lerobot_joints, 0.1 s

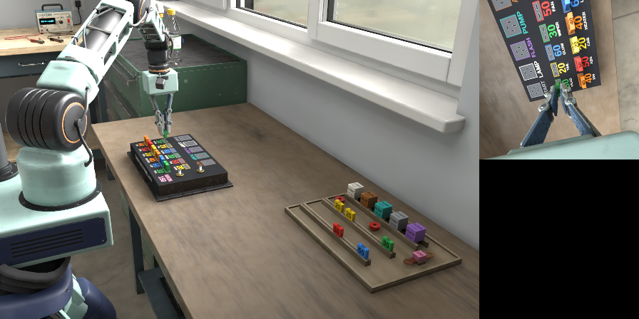R joints -48 58 17 63 -18 62 -24, 388 532 88, 1 -1 -100, -100 1 -1, 8. Torso joints 369. Base. Camera -14 -897 645, 38 83 -41, 91 -42 0
{"j1.pos": -47.6, "j2.pos": 58.2, "j3.pos": 17.4, "j4.pos": 62.7, "j5.pos": -17.9, "j6.pos": 61.6, "j7.pos": -23.9, "grip.pos": 5, "t1.pos": 369.5, "forward.pos": 0.0, "left.pos": 0.0, "turn_left.pos": 0.0}

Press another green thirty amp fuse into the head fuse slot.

{"j1.pos": -47.7, "j2.pos": 58.6, "j3.pos": 17.3, "j4.pos": 62.6, "j5.pos": -17.9, "j6.pos": 61.2, "j7.pos": -23.9, "grip.pos": 0, "t1.pos": 369.5, "forward.pos": 0.0, "left.pos": 0.0, "turn_left.pos": 0.0}
